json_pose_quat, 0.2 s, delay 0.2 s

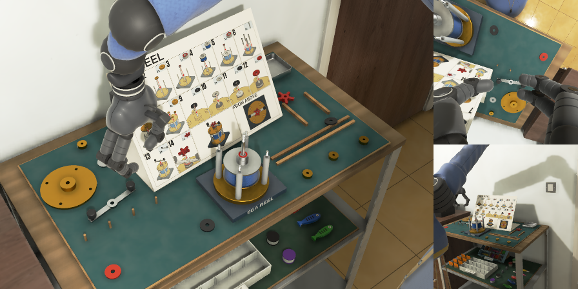R 714 164 199, -1 -1 -100, -17 99 0, 44, tips 0 -34 159, 15 33 160, -15 32 160. Base. Camera 54 594 1039, 49 -49 -72, -70 -72 1
{"arm": {"position": [0.714, 0.164, 0.199], "rotation": [0.005, 0.084, -0.996, 0.002], "gripper": 0.044, "thumb": [0.000, -0.034, 0.159], "index": [0.015, 0.033, 0.160], "middle": [-0.015, 0.032, 0.160]}, "base": [0.000, 0.000, 0.000]}

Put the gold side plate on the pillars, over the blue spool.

{"arm": {"position": [0.784, 0.222, 0.160], "rotation": [-0.003, 0.009, -1.000, 0.002], "middle": [-0.015, 0.033, 0.160]}}
